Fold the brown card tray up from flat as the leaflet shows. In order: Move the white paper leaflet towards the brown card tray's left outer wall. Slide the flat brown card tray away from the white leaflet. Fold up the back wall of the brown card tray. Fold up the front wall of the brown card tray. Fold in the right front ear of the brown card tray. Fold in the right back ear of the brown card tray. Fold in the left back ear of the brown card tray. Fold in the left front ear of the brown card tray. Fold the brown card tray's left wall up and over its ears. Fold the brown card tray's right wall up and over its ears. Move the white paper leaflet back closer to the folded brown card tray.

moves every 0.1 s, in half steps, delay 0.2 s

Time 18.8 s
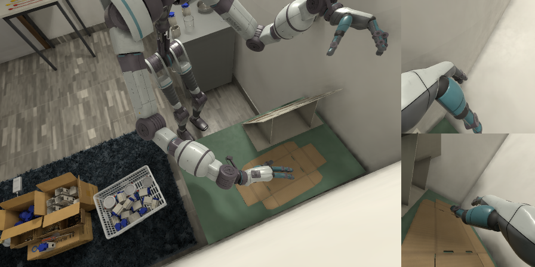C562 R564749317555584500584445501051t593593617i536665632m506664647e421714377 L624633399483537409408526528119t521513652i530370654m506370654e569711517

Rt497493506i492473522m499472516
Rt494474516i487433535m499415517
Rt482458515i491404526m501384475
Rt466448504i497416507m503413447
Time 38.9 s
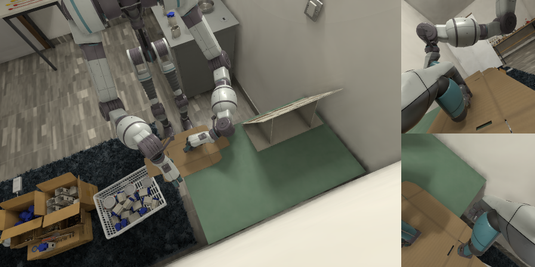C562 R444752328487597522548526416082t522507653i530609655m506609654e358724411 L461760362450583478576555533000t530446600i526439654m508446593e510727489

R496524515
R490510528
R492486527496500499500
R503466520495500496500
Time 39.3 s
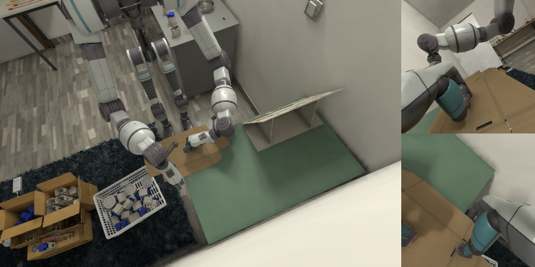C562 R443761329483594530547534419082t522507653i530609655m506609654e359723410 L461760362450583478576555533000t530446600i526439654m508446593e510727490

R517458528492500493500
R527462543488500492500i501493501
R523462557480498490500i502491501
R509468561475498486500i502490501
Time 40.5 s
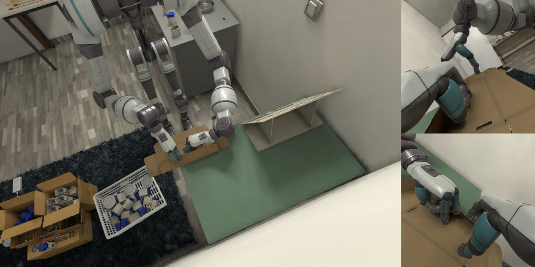C562 R442752356505599491549490413082t522507653i530609655m506609654e335736443 L461760362450583478576555533000t530446600i526439654m508446593e510727489

R500474500493500496500
R499450504486500492500
R494458515482500491500i500496500
R489486530482502491500i500502500
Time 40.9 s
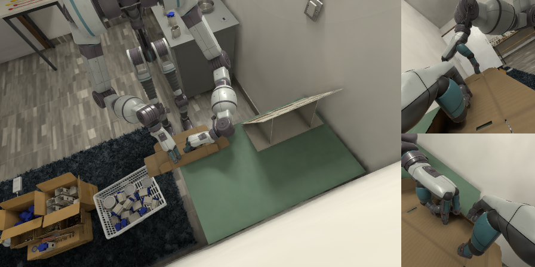C562 R442750356506599488549487414081t522507653i530607655m506609654e334736444 L461760362450583478576555533000t530446600i526439654m508446593e510727490

R484506556482506491500i499505500e459508584
R479516577482506491500i499505500e453506609
R477526587482506491500e455502626
R478530583484506491500
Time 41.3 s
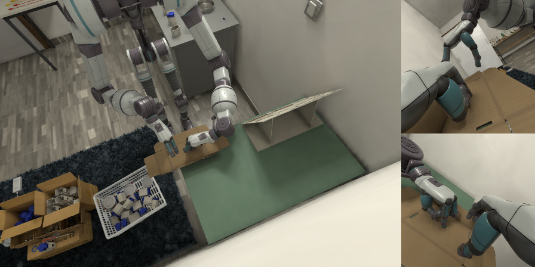C562 R440744363513596475546472416081t522507653i530606655m506609654e328737455 L461760362450583478576555533000t530446600i526439654m508446593e510727489

R485538558486504492500
R491544531487504494500
R497556510491502495500
R501558498495500496500
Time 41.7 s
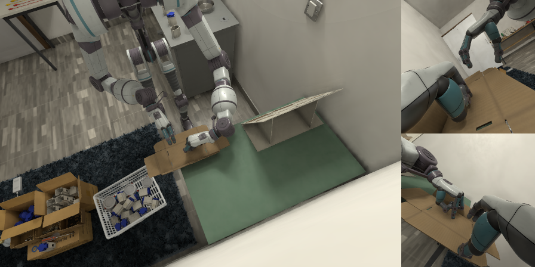C562 R436749380518591463540459418082t522507653i530608655m506609654e320737480 L461760362450583478576555533000t530446600i526439654m508446593e510727489

R503546490496500499500
R504528485e504502499
R509514476e508504481
R512506466e511506470
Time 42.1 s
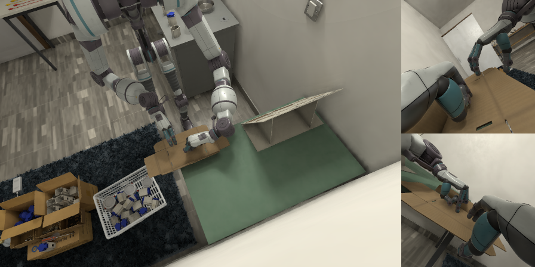C562 R436759380520588458539453420082t522507653i530608655m506609654e320736489 L461760362450583478576555533000t530446600i526439654m508446593e510727489

R511482470504500501500e509506461
R509458478508500502500e508506452
R512442472511500505500e515506436
R516440459513500506500t500505500e529508417
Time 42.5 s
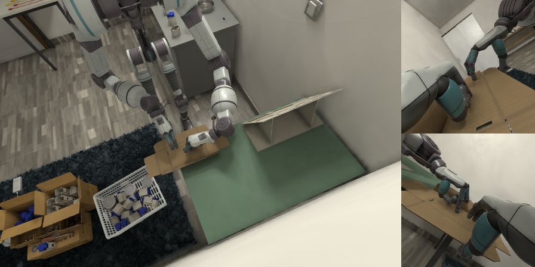C562 R438759375520589458539454420084t522504653i530608655m506609654e322737483 L461760362450583478576555533000t530446600i526439654m508446593e510727489

R524450440516500509500t500507501
R529468429522500511500t500508501
R533488422524500511500t500509501 Li500501499
R531508428524498511500t500511501
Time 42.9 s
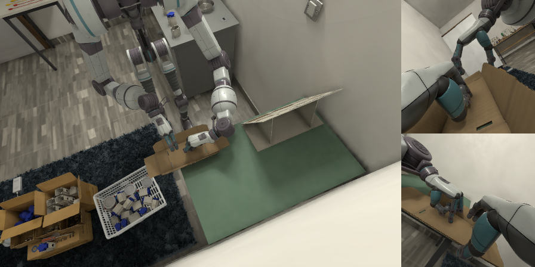C562 R440748368516593466540462416087t521502653i530609655m506609654e327739468 L461760362450584478577555533000t530446600i526439654m508446593e510727489

R520510452516498509500
Rt501511500
Rt501511500
Rt501510500
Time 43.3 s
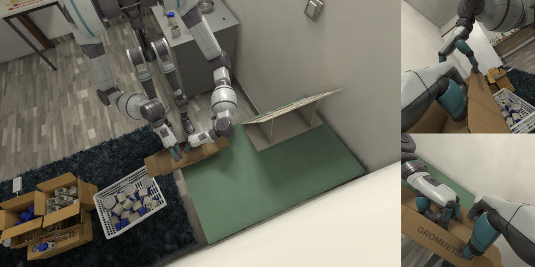C562 R446748356509598481543479412085t521504653i530609655m506609654e339738449 L461760362450583478576555533000t530446600i526439654m508446593e510727489

R496498499 Li500501499
R475476516499504498500 Li500501499
R450456537497506497500e455498533
R429464544496506499500 Li500500499
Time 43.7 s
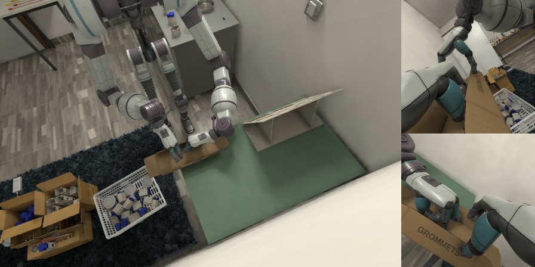C562 R445747356509598481543479412080t522508653i530609655m506609654e339738449 L461760362450583477576555533000t530446600i526439654m508446593e510727489

R418488537499506502500t499501500
R413512518504506501500t499495500
R416528503506506502500t499493500 Li500500499
R437554486509504505500 Li500499500
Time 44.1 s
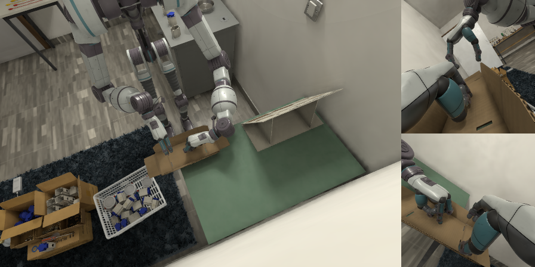C562 R432740364509597478539477411075t522514653i530609655m506609654e328737457 L461760362450583477576555533000t530446600i526439654m508446593e509727489

R468570474513502506500t500497500
R495552461511500505500e501496469
R511522449505500504500 Li500498500
R530500440
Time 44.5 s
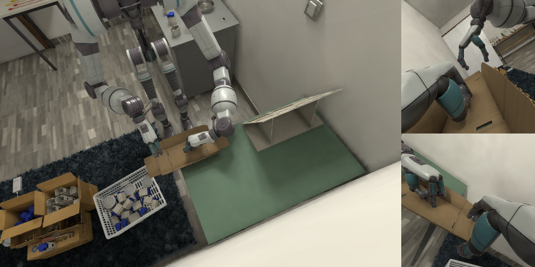C562 R419750363507599484536483408081t521507653i530609655m506609654e318735461 L461760362450583477576555533000t530446600i526439654m508446593e510727489

R547492441502500501500
R557492461
R562498487 Li499498500
R562502516t502502500
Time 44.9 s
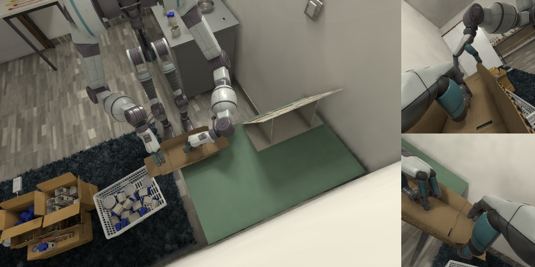C562 R424751352505599487537486408083t520506653i530609655m506609654e325735450 L461760362450584477577555533000t530446600i526438654m508446593e510727489

R556506535t503502500 Li499497500
R548510543t504501500
R532512539t504500500e519510522
R519508522e507504512
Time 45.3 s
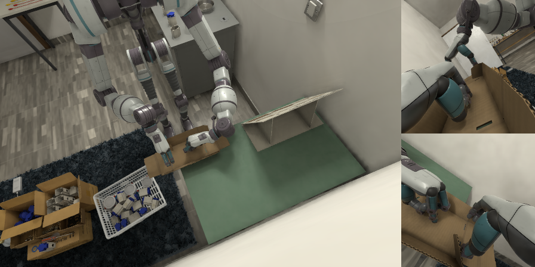C562 R436751354505599487537486408081t519508653i530609655m506609654e336737449 L461760362450583478576555533000t530446600i525438654m508446593e510727489

R505498504t502499500
R504466485504500501500t501498500
R505438470508500502500
R502440457509500505500t499498500
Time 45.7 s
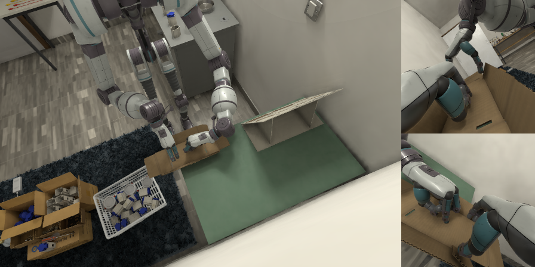C562 R441751359505599487537486408080t523509653i530609655m506609654e338739451 L461760362450583477576555533000t530446600i525438654m508446593e510727489

R493468446509500505500 Li499497500
R478492427510500503500t498500500
R461502412510500503500t499500500
R455510412510500503500
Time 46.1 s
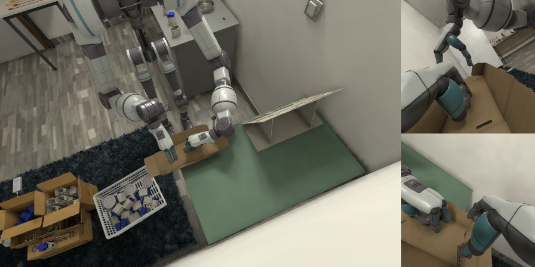C562 R441741352503600492537492407082t523507653i530609655m506609654e344736440 L461760362450583478576555533000t530446600i525438654m508446593e510727489

R458516423508500502500
R469536449506500502500
R479556473
R484564491
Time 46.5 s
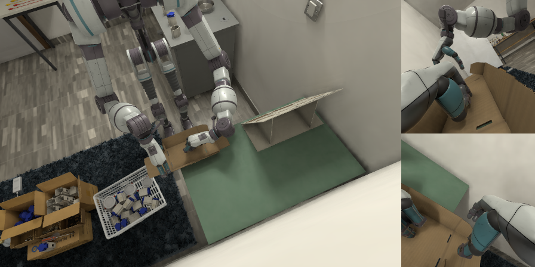C562 R432742335501600499537499407082t522507653i530609655m506609654e343732429 L461760362450583478576555533000t530446600i525438654m508446593e510727490

R484554504
R483530528e470508531
R480508555
R487494567
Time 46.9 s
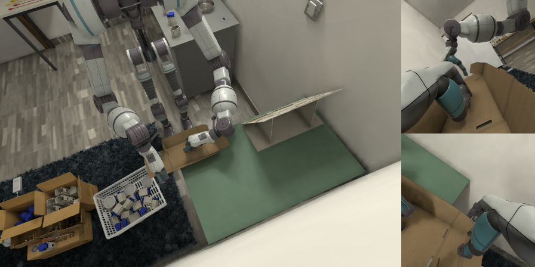C562 R428753333500600500537500407082t522507653i530609655m506609654e339733432 L461760362450583478576555533000t530446600i525437654m508446593e510727489

R497496566
R527500552i501499500
R551502534
R564504517
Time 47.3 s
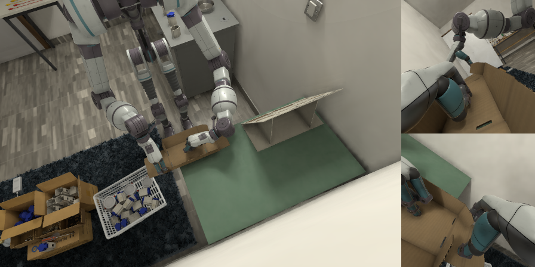C562 R425752346501600499537499407083t522507653i529610654m506609654e333735441 L461760362450583478576555533000t530446600i525438654m508446593e510727489

R563506504
R557508496
R546508491
R528506491
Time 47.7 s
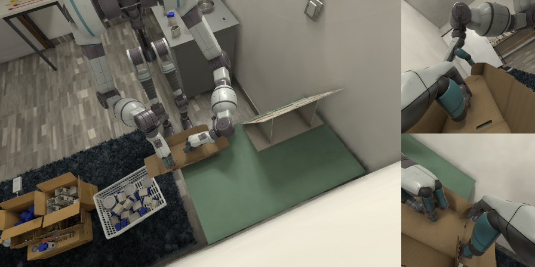C562 R436753351500600500537499407082t521507653i530609654m506609654e342737442 L461760362450583478576555533000t530446600i525438654m508446593e510727489

R507498496500500500500
R493462508496500499500
R488428521491500495500
R491428537479500492500
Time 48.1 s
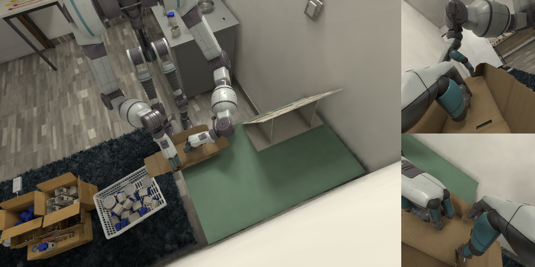C562 R442753350500600500537500407082t521507653i530608654m506609654e347737441 L461760362450583478576555533000t530446600i525437654m508446593e510727489

R499450548474500490500e463508548
R502476536483500493500
hold
R501504496500500500500
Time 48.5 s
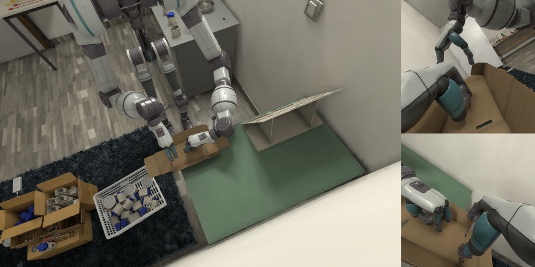C562 R441739357505599486537485408082t521507653i530609654m506609654e342738446 L461760362450583478576555533000t530446600i525437654m508446593e510727489

hold
hold
hold
Rt500498500i500504499m500501500
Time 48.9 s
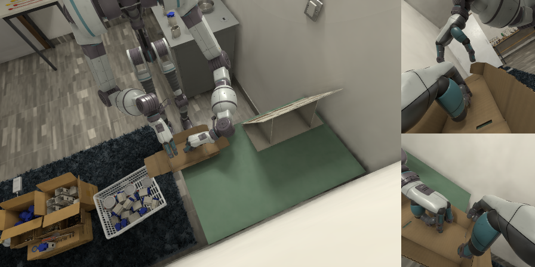C562 R441738359507598483537482409082t521507653i530609654m506609654e341738448 L461760362450583478576555533000t530446600i525437654m508446593e510727489

Rt500484499i500519495m500511498
Rt500466492i500534488m500527493
Rt498460484i500541480m500538485
Rt501467480m500534483
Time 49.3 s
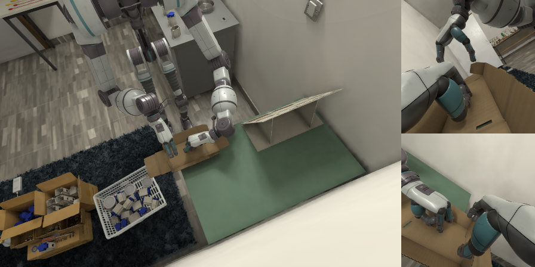C562 R441738359506598484537482409091t521502653i530615653m506612654e341738448 L461760362450583477576555533000t530446600i525437654m508446593e510727489

Rt499482485i500517488
Rt501492491m500512491
Rt500497496
Rm500504497
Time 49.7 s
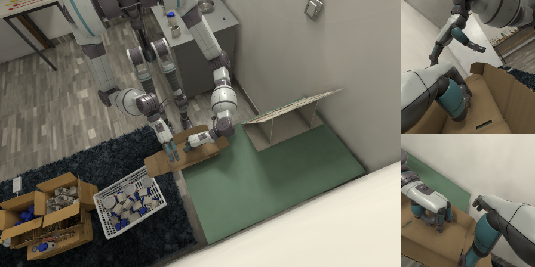C562 R441738359506598484537482409119t521458634i530656633m506654636e341738448 L461760362450583477576555533000t530446600i525437654m508446593e510727489

Rt500500499i500499500m500501500
R498504506496500499500t500504503i500496504m500496504 L493504496502496499500
R496502520491500495500t500507507i500493507m500492507 L493468494502492499500
R495500530487500494500t500510509i500490509m500490509 L495440488501486498500i499496501
